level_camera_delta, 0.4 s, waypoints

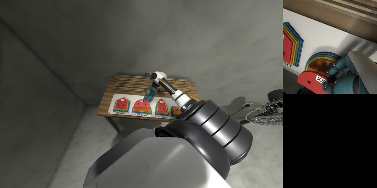R 23 647 388, -50 29 -81, -7 92 38, 0, tips 18 41 124, 22 55 126, 7 52 126, -12 50 121, -27 49 109. Base. Head -37 55. Camera 727, 0 82 57, 100 0 0

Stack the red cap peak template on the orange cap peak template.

R500508500500500500501t501538478i497473486m499485491r501498499l500500500 B500500501 E502499
